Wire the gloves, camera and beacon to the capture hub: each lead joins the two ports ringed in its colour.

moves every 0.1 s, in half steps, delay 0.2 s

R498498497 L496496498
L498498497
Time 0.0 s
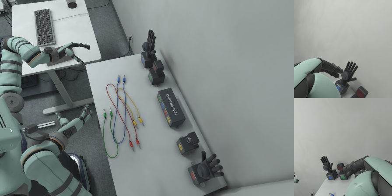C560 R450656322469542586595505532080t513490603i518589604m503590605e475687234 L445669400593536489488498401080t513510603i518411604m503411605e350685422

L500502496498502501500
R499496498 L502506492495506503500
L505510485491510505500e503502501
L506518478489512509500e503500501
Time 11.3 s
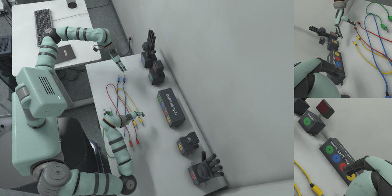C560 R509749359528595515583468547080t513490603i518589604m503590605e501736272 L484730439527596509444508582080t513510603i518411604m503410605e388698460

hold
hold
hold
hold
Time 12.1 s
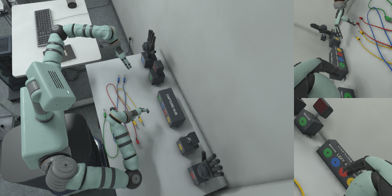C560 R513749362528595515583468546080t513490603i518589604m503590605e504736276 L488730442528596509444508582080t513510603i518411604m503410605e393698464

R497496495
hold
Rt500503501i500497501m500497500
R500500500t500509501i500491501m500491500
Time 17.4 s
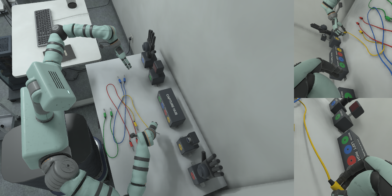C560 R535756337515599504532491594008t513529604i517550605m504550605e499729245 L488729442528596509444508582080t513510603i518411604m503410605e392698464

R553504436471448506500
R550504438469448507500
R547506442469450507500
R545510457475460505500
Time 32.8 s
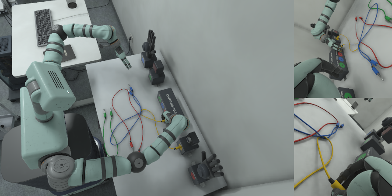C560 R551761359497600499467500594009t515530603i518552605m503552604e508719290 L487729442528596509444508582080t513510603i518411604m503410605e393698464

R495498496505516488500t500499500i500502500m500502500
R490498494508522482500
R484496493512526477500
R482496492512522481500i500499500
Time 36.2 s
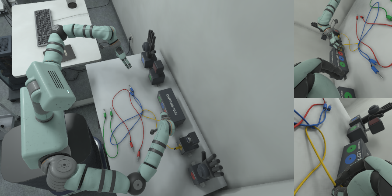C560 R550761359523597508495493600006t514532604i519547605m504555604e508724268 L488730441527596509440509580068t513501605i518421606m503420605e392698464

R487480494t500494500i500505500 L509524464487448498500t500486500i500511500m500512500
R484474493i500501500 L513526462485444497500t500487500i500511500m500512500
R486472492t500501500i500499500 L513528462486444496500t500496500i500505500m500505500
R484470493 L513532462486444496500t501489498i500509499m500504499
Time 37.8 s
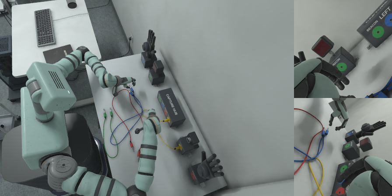C560 R530739352524597508496493600023t513522604i518557606m503557606e507711256 L498756416528595516418532453022t513478604i518443605m503443605e420731456

L499498498498500501500t500499500i500501500
R499498498 L501506502493498509500t501493498i500504499m500502499
L505518504490498518500t500498500i500502500m500502500
L511530507484500528500t500493498i500504499m500503499
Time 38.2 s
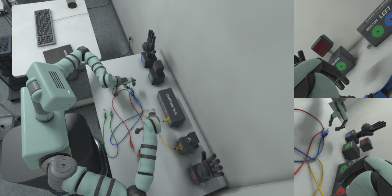C560 R530739352524597508496493600023t513522604i518557606m503557606e507711256 L499757416525596514417529452020t513477604i518444605m503443605e420731456

L513540511479500536500t501488497i500508498m500504499
L509536507484500528500t500502500i500499500m500500501
L504528502490500515500i500497501m500499501
L500520500t499508502
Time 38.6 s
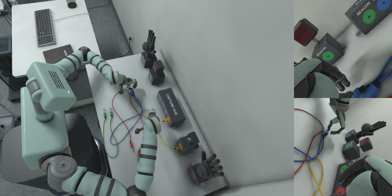C560 R530739352524597508496493600023t513522604i518557606m503557606e507711256 L501765418503600502413503450007t513468602i518450604m503447605e423730455

L497512499498500501500
hold
hold
L500502500
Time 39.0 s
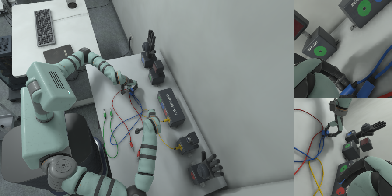C560 R530739352524597508496493600023t513522604i518557606m503557606e507711256 L501768418500600500413500450017t513476604i518446605m503446605e423732455

Li500499500
Lt500497500i500502500m500503500
Lt500495500i500504500m500505500
L497500499
Lt500494500i500505500m500505500
Lt500498500i500505500m500505500
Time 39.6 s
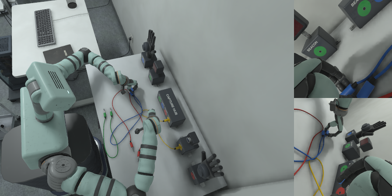C560 R530739352524597508496493600023t513522604i518557606m503557606e507711256 L501768417500600499413500450014t512475605i518449605m504449605e423732455

Lt501495498i500502499m500501499
L498500501t501487496i500505498m500502498
Lt502480493i499509496m500504497
Lt502479492i499511495m500506497
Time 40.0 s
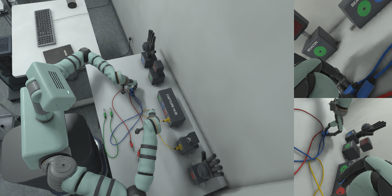C560 R530739352524597508496493600023t513522604i518557606m503557606e507711256 L501768418500600499413500450011t512475605i518451605m503451605e423732455

L498492501i499512495m500507497
L499482498t502481493
L501470495502504499500m501507497
L504462491503510498500
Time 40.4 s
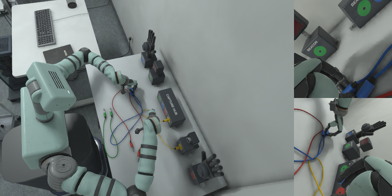C560 R530739352524597508496493600023t513522604i518557606m503557606e507711256 L501768418500600500413500450008t512472604i518451605m503451605e424731455

L513462478504524495500
L520470467507540491500
L527476459507552489500
L532480456508558486500
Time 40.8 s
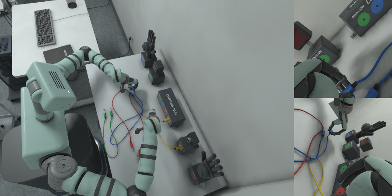C560 R530739352524597508496493600023t513522604i518557606m503557606e507711256 L503761414503600502407503463008t512472604i518451605m504451605e426729455

L533482453508560486500
L533484450508560486500
L534486452506560487500
L533488453506562490500
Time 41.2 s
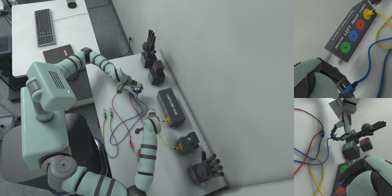C560 R530739352524597508496493600023t513522604i518557606m503557606e507711256 L511757404514599505401514507008t512472604i518451605m504451605e428731453

L534494455502562496500
L537498453498562501500
L537502453497562502500
L537504453498562504500
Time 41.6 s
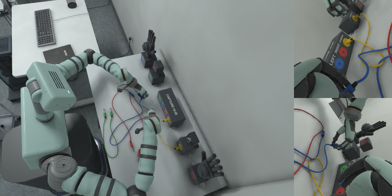C560 R530739352524597508496493600023t513522604i518557606m503557606e507711256 L519756394520598500416517551008t512472604i518451605m504451605e435730449

L538504454499562505500
L536504458498560504500
L535508468497548502500
L532512479498534501500
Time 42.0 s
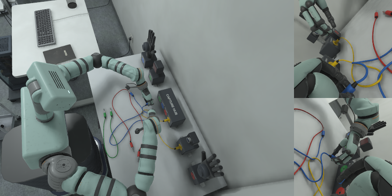C560 R530739352524597508496493600023t513522604i518557606m503557606e507711256 L528757384514599490448516584008t512472604i518451605m504451605e449730438

L524510490500518500500
L513508499
L504502502
hold
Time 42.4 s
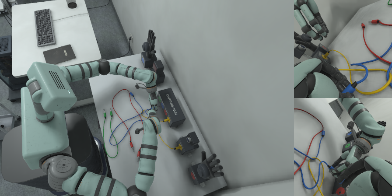C560 R531739352524597508496493600023t513522604i518557606m503557606e507711255 L535760379510599486468516593008t512472604i518451605m504451605e456729429

hold
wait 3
L498498501
L498498504
hold
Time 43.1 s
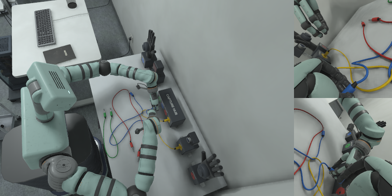C560 R530739352524597508496493600023t513522604i518557606m503557606e507711255 L535761380510599486467516593008t512472604i518451605m504451605e456730429

L497496499
hold
hold
L503496501499502503500
L508494502499504505500
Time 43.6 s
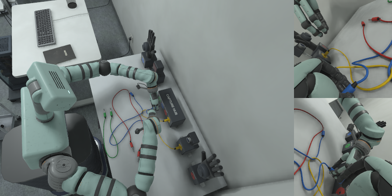C560 R530739352524597508496493600023t513522604i518557606m503557606e507711255 L535761380510599486467516593008t512472604i518451605m504451605e456730429

L513494506499504505500
L515494505
L515494505499500503500
L515494505
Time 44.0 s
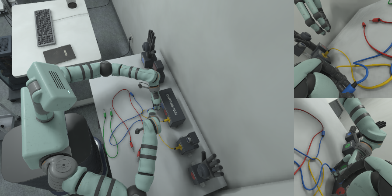C560 R530739352524597508496493600023t513522604i518557606m503557606e507711255 L538760381506599485469516594008t512472604i518451605m504451605e460727425

L513496506
L512496505
L510496506
L510498506
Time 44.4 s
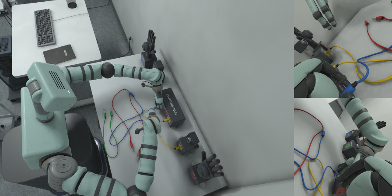C560 R530739352524597508496493600023t513522604i518557606m503557606e507711255 L541760382505599485469516594008t513472604i518451605m504451605e463725421

hold
hold
hold
Lt498481493
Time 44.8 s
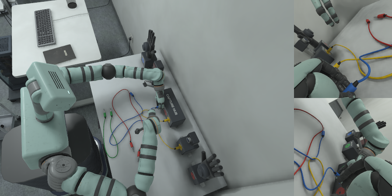C560 R530739352524597508496493600023t513522604i518557606m503557606e507711256 L543760383505599485469516594008t515472604i518451605m504451605e464724419

Lt498483494i499510496m500506498
Lt499492498i500505499m500503499
L496496500501496497500t501500500i500499500m500499500
L495496499501490495500t501501500
L495498499502486492500t500501500i500498500m500498500
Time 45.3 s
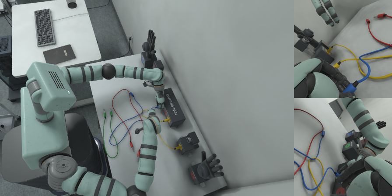C560 R530739352524597508496493600023t513522604i518557606m503557606e507711255 L543760383505599485469516594009t514473605i518451605m504451605e463724420

L490498499502478487500t500501500i500498500m500498500
L485496495502472483500t500503500i500496500m500496500
L480496493502474483500i500497500
L479498496502480487500m500498500
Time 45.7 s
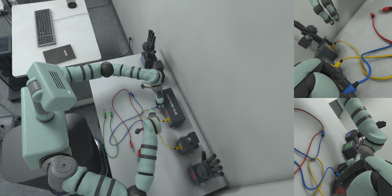C560 R531739352524597508496493600023t513522604i518557606m503557606e507711255 L542760382515598488457517589014t514475605i518449605m504448605e456729429

L481500495501482490500t500500499i500499500m500499500
L481498495499484491500t499500500i500499500m500499500
L486498496499490494500
L495498499501496497500t499500500i500499500
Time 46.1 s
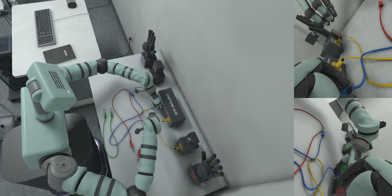C560 R530739352524597508496493600023t513522604i518557606m503557606e507711255 L539760381526596493445521581019t514477604i518446605m504446605e450732436

hold
L497496499
Lt499499500m500501500
Lt499495500i500504500m500505500
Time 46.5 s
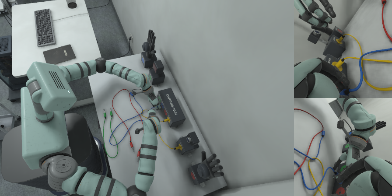C560 R530739352524597508496493600023t513522604i518557606m503557606e507711255 L538760381528596494443522579020t513477604i518445605m504445605e449732436

hold
L497498502t500495500i500504500m500505500
Lt500495500i500505500m500500499
Lt500495500m500500499
Lt500495500i500505500
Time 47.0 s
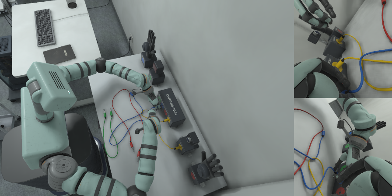C560 R530739352524597508496493600023t513522604i518557606m503557606e507711255 L538760381528596494443522579011t513472605i518449605m504447606e449732437

L501498502t500494500i500505500
L506498503t500499499i500505500
L512496505t501488496i499507497m500505498
L517496506t503473488i498516492m500511496
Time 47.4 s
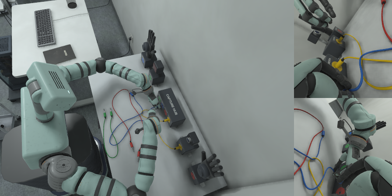C560 R530739352524597508496493600023t513522604i518557606m503557606e507711255 L538760382528596494443522579007t513469606i518454606m504446606e449732436

L521496508t504461478i498523486m500515494
L523496512t504460475i497523486m500514494
L522498513
hold
